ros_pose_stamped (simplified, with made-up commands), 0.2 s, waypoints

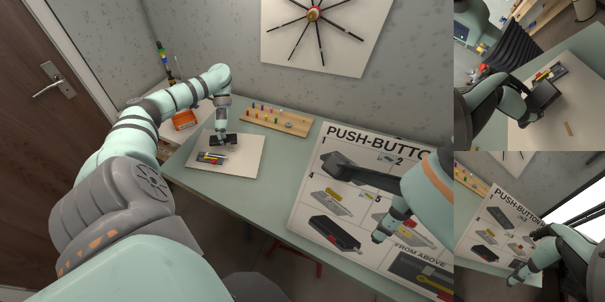R 342 31 294, 0 0 -100, 100 0 0, 81, tips 13 -10 103, 18 89 104, 3 90 105. L 382 503 59, 1 0 -100, 66 75 1, 23, tips 13 -15 104, 12 -63 105, 5 -37 53. Camera 121 66 566, 35 56 -75, 77 -63 -12
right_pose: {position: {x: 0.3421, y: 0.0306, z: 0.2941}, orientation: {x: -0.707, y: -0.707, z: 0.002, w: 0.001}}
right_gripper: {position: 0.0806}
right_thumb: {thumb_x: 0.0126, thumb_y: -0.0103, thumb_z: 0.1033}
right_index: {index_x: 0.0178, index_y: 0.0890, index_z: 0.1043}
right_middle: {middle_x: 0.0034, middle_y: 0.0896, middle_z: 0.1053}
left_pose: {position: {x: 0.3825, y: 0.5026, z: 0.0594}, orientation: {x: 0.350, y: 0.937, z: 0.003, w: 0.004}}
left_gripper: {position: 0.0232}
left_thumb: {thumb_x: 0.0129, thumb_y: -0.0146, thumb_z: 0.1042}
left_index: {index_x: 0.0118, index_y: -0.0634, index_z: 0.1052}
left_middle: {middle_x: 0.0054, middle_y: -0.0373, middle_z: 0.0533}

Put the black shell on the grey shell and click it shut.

right_pose: {position: {x: 0.3417, y: 0.0307, z: 0.2943}, orientation: {x: -0.707, y: -0.707, z: 0.001, w: 0.000}}
left_pose: {position: {x: 0.3422, y: 0.4985, z: 0.0585}, orientation: {x: 0.407, y: 0.913, z: -0.005, w: 0.011}}
left_gripper: {position: 0.0081}
left_thumb: {thumb_x: 0.0141, thumb_y: -0.0334, thumb_z: 0.1002}
left_index: {index_x: 0.0142, index_y: -0.0455, index_z: 0.1013}
left_middle: {middle_x: 0.0054, middle_y: -0.0376, middle_z: 0.0532}
